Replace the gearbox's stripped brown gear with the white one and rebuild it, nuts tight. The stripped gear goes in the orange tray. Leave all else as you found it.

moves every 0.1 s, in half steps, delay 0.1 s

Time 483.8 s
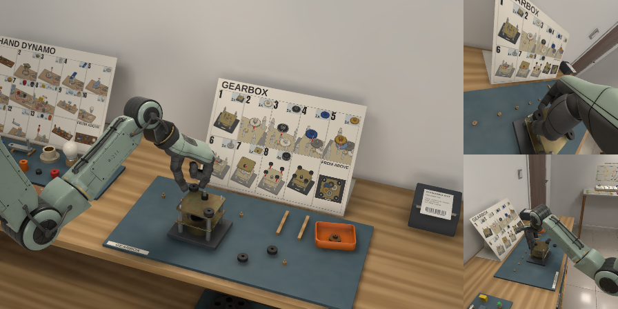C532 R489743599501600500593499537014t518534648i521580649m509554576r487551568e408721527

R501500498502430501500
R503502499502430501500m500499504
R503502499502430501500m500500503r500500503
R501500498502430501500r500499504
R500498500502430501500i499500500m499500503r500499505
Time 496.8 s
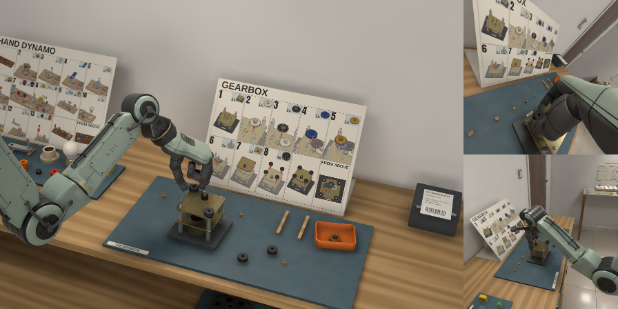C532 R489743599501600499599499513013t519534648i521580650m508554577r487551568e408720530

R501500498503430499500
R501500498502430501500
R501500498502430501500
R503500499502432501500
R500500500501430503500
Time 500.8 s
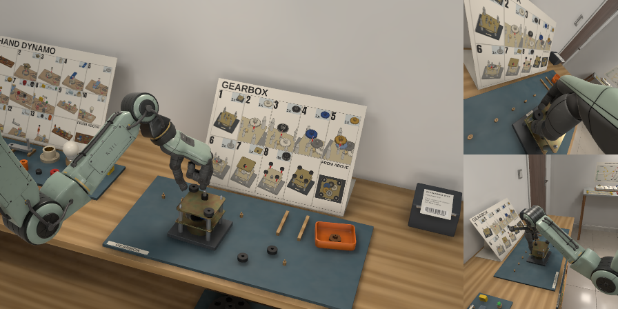C532 R489743599501600500599499515015t519533648i520582650m508554576r486552568e408720531

R499500497500428500500m500500507r500499506
R501500498502430501500i500499500m500499506r501499506
R503500499502430501500m500500503r501499506
R503500499502430501500m500500503r500498505
R503500499502432501500r500498504
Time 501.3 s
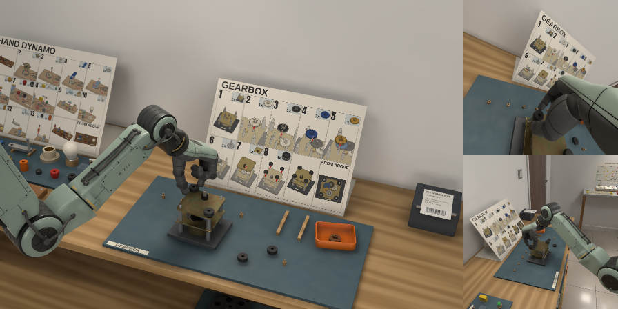C532 R489743599501600500567499574016t519532648i520582650m508552583r487550576e410721523

R501500498502430501500m500500503r500499502
R501498498502428501500m500500503
R502498501501428503500
R502500501501428503500t500502500i500496500m500500503
R502500501499428502500t500504500i500494500
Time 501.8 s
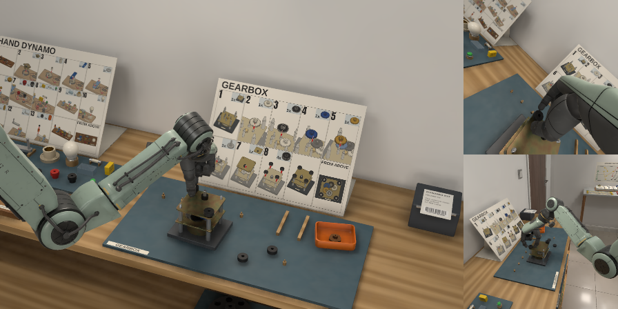C532 R489743599501600502505498600016t519532648i520582650m508552587r487548579e422717524

R503500499499428502500i501494500
R500500500499428502500t500504501
R500500500499452502500t500502499i501495498
R500498500499510502500t500508498i501489497m500500497r500501497
R498498499500556500500t501513496i502485496m500500496r500500496
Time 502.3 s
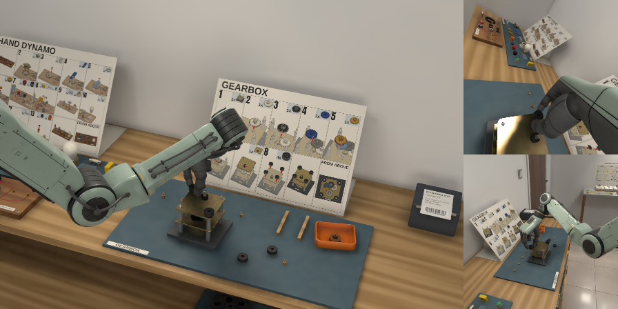C532 R489743599499600501454499589010t520535649i521577650m508552589r487548579e437707532

R498498496501574498500i502486496
R499498497501576498500t503514496i502485495m500500496r500500497
R501498498500576500500t505514496m500500496r500500497
R499498497500576500500m500500496r500500497
R499498497501576498500i502485496m500500496r500501497
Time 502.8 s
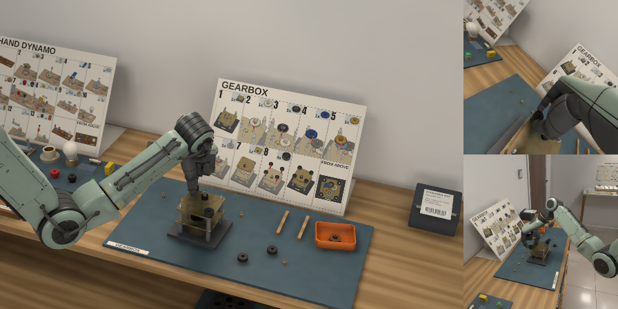C532 R489743599499600501521499598008t517537648i521575650m508552582r487549573e422717525

R498498499499574497500m500500496r500501497
R498498499498574499500
R501498498498574499500t506513496m500501497r500501497
R501500498499572497500
R499500497499572497500
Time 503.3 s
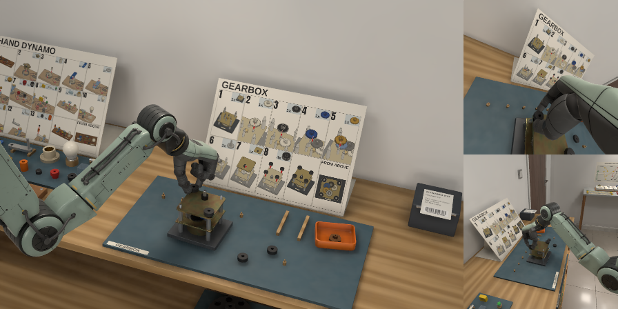C532 R489743599500600501579499562008t517537648i521575650m508553577r487550569e410721523

R500498496498572499500m500501499r500502499
R501500494498574499500
R500500493498574499500
R499500495497570501500
R498500496497544501500
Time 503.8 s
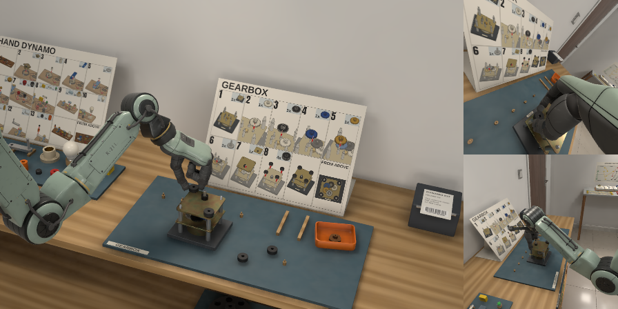C532 R489743599502600501600498498009t519537647i521576650m508554576r487552567e408720531

R498500499498516499500
hold
Rt505513497
R499498497500500500500
hold
R498500499
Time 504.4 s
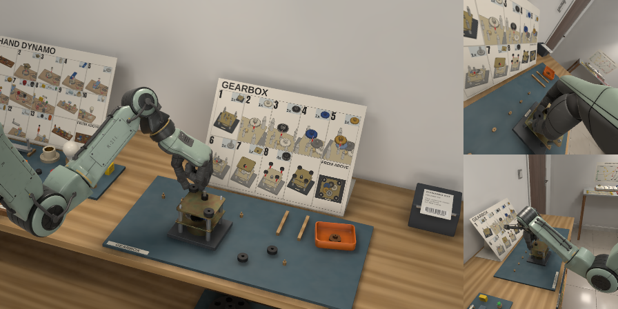C532 R489743599502600501599498485009t519537648i521575650m508554576r487552567e409718535

hold
R498498499500500500500
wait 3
Rt505513497i501486496
Rt503506499i501493498
Rt500499500i501500500
Ri500501500
Rt500499500
R500500500t500499500i499500500
Rt500498500i500501500
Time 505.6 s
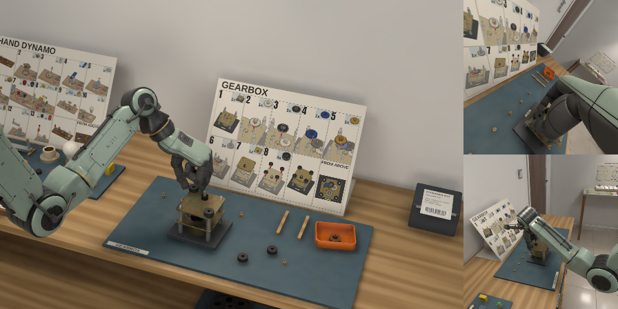C532 R489743599503600501599498485012t519535648i521578651m508554576r487552567e409718535

Rt500497500i500503500
Ri500503499
Rt500499500m500499503r500499502
Rm500498508r500497507
R500500500497480501500t500499500i499501500m500498509r500497508
R499500497496450502500i499500500m500499508r500498508
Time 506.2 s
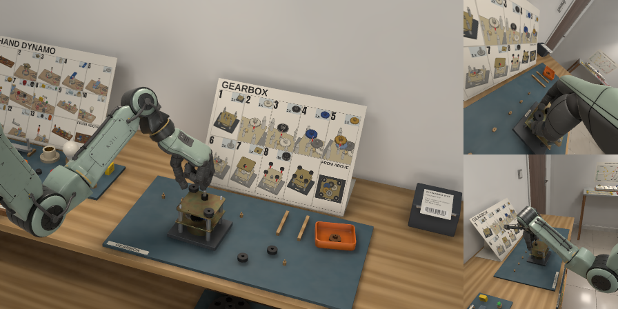C532 R489743599502600501599498485015t519532648i521581650m508553579r487551570e409718535

R499500495499432502500m500500503r500499505
R498500496502428501500m500500503r500500503
R501500498503428499500t500502501i500497500m500501503r500500502
R500500500503428499500t500503500i500496500
R500500500502430501500t500504500i500495500
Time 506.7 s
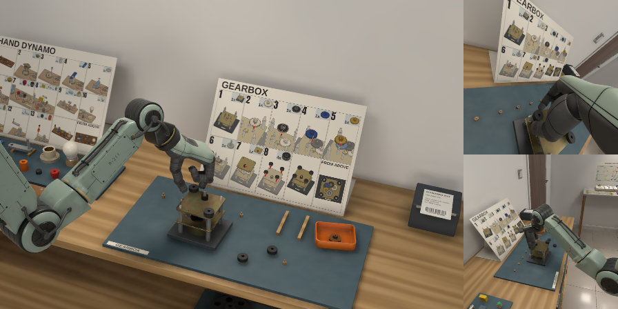C532 R489743598502600500590499543015t519532648i520581650m508552588r487548579e408721525

R501500498500430500500t500501500i500499500
R501500498500452500500t501505499i501495499m500500499r500500499
R500500500502506501500t501510498i502490497m500500496r500500496
R499500502502552501500t501513497i502486496
R497500501500570500500t501513496m500500496r500500496
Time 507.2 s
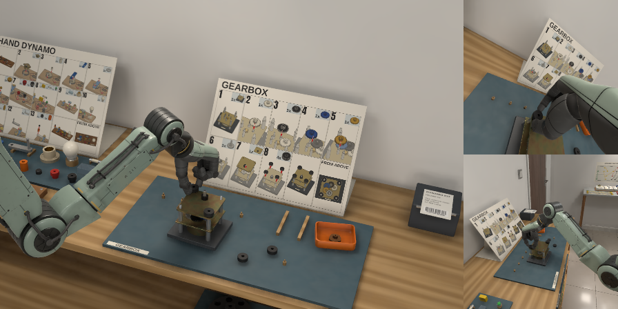C532 R489743598501600501565499576009t519536648i521577650m508553587r487548578e411721523

R497500501500572500500t504514496i502487496m500500496r500500497
R498500499500572500500m500500496r500500497
R501498498498574499500t507513497i501486496m500500496r500501497
R500498500498574499500m500500496r500501497
R496498502498570499500
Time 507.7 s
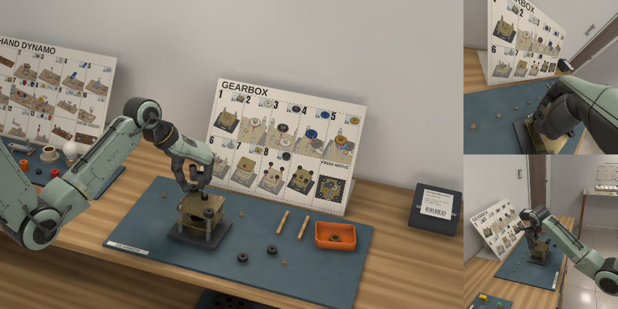C532 R489743598501600501598499518008t515537648i522576650m509553581r487549572e408720528

R497498505498544499500t509514497i502488497m500500497r500501497
R498500503
Rt509513497i502487496m500501498r500501498
hold
R500500504500504500500
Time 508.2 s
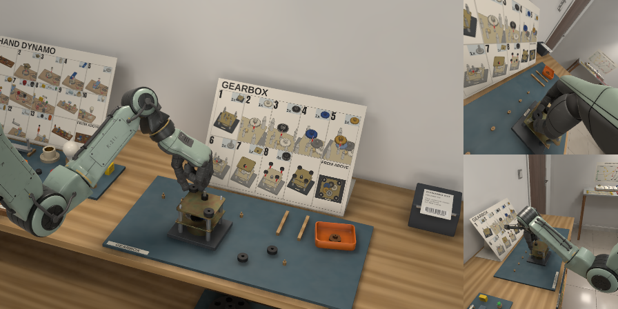C532 R489743598502600500599498485008t516538648i521576650m509553576r487550568e409718535

R500500504500528500500
R500500504500552500500
R499500506500562500500t509513496r500501499
R499500506499558502500
R500500507499536502500t510513496
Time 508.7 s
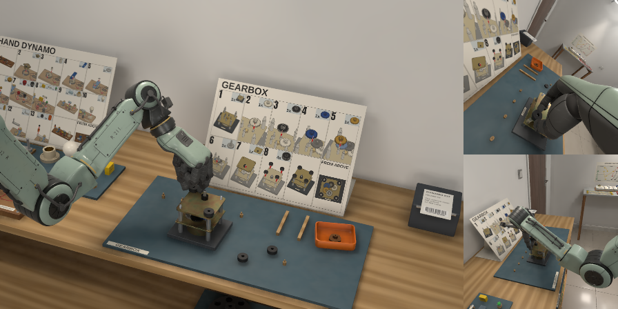C532 R489743598502600499589498454008t516538648i521576650m509554576r487551568e412714542

hold
R499498502500502500500
R499498502
Rt504510498i501490498
Rt501503499i500497499
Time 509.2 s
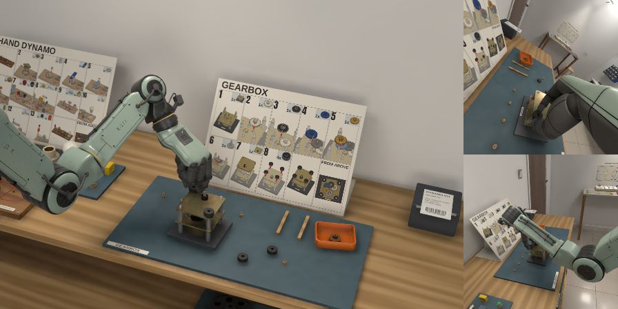C532 R489743598502600499580498440009t520537648i521576650m509554576r487552567e414711546

R499500502t499500500i500500499
Rt500499500i500500499
Rt500499500i501500500
Rt500499500i500500501
Rt500497500i500501500
Rt500498500
R500498500
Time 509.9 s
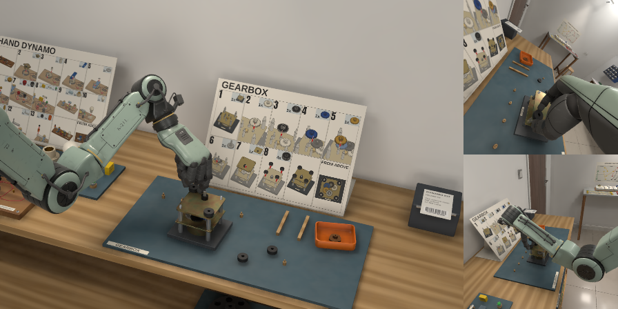C532 R489743599502600499580498440012t520535648i521579650m509554576r487552567e414711546

R500490500
R500480500t501499500i500501500
R504474498t500495500i499504500m500499505r500498505
R511472493500496500500t500494500m500499507r500498506
R524478487500486500500i499503500m499500507r500499507
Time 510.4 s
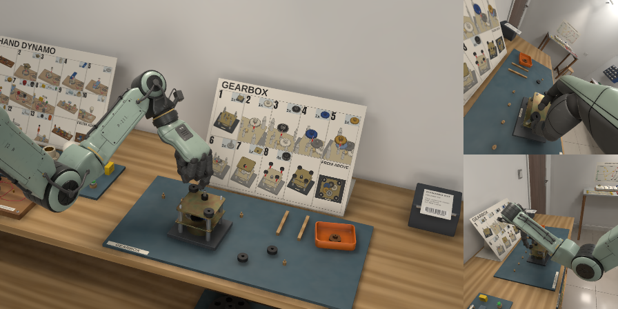C532 R489739599502600499580498440016t520532648i521581650m509553577r487551568e415711547

R536484479500474500500m499500507r500499507
R546490469500466500500i500501500m500500506r500499506
R554492464500462500500m500499504r500499504
R554498464500464500500m500500502
R549506469500470500500m500500502
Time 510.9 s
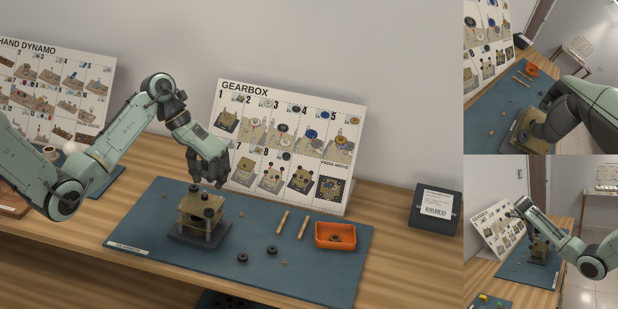C532 R500735592501600499593498462022t520528648i520585650m508552588r487549579e418713540

R548518470501468498500
R550526471501462498500
R556536464500454500500
R567546458501450498500
R569550457503448499500
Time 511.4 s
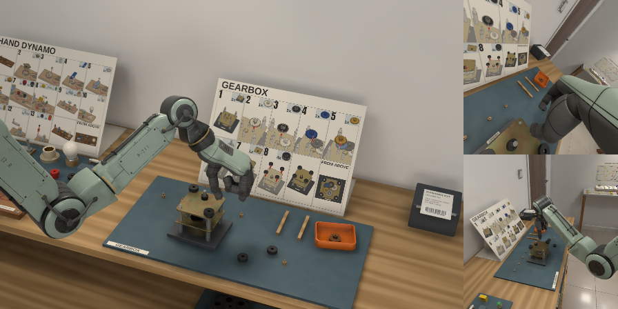C532 R514740583501600499600499498022t520528648i520585650m508552590r487548579e421716530

R568550456503448499500
R566548460501448498500
R560546461501452498500
R552540468503460499500
R541532473503468499500
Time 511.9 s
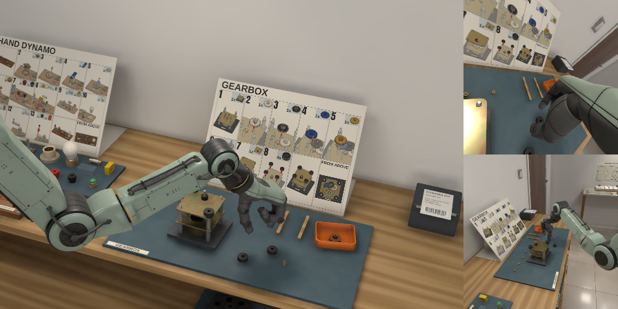C532 R533754571501600500589499546022t520528648i520585650m508552590r487548579e430714520

R529520482501478498500
R515512490500488500500
R505504496
R500500500
R500500500501500498500
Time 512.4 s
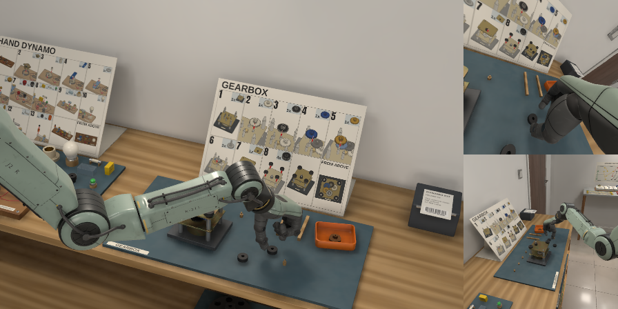C532 R539759567501600501579499561022t520528648i520585650m508552590r487548579e437711518

hold
hold
hold
hold
R496506500t500502500i500498500
R494512499t500503501i500496501
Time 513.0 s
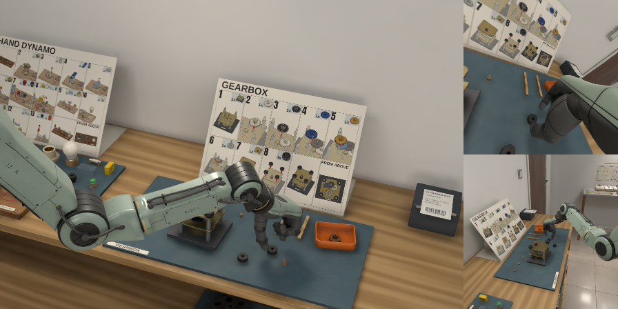C532 R540759567502600501579498561022t520528648i520585650m508552590r487548579e436711518

R496520500t500501500i500499500
R497524501t500506499i500493499m500500498r500500499
R498522499t500499500i500498500m499500500r500500501
R500516500t500504499i501494499m500500499r500500499
Rt500498501i500502500m500500501r500500501
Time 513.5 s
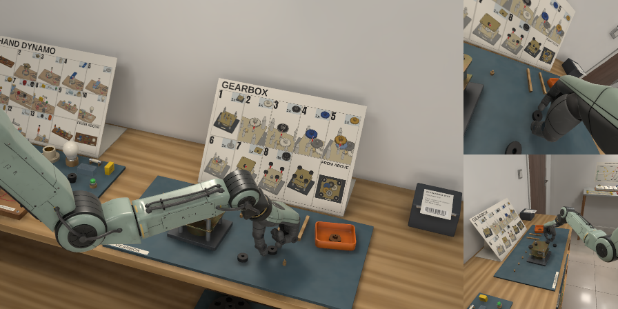C532 R539765567501600501579498561015t520531648i520580650m508552589r487548579e435712517

R500500500t500499501
Ri500501501
Rt500504500i500497500
Rt500506500i500496500
Rt500506500i500495500
Rt500503499i500497499r500500499
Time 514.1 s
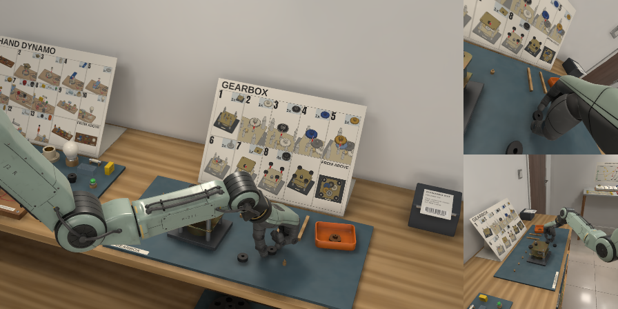C532 R539765567502600501579498561012t520534649i521578650m508552589r487548580e435712517

Rt500508498i501492498m500500497r500500497
Rt501514496i502487496m500500496r500500496
Rt501514496i502487496r500500496
Rt501514496i502486496m500500496r500500497
R500494500m500500496r500500497
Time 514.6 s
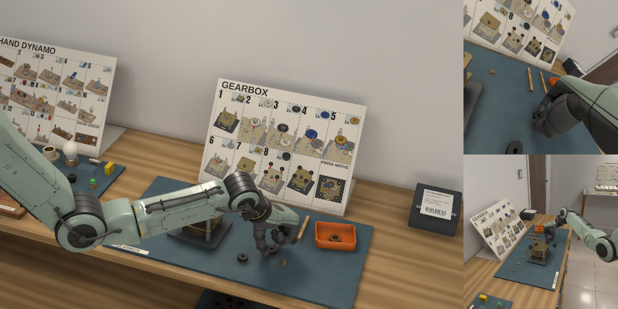C532 R539765567502600501579498561008t519537648i521576649m508552586r487548576e435712517

R500490500t502514496m500500496r500500497
R500486500m500500496r500501497
R500482500m500500496r500501497
R500480500
R500478500499498502500m500501497r500501497
